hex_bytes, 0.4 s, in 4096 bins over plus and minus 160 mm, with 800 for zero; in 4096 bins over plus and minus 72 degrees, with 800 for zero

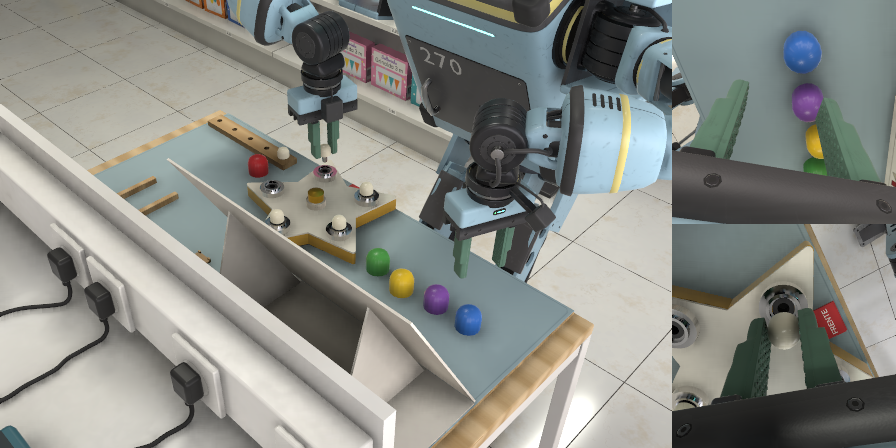R -28 714 1108, 1 100 0, 88 0 47, 22. L 195 691 775, 0 100 0, -93 -1 -38, 51. Base. Camera 809, -1 62 78, 100 1 0

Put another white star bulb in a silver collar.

7E97EA927800800800D6080080080080080080088C800800800
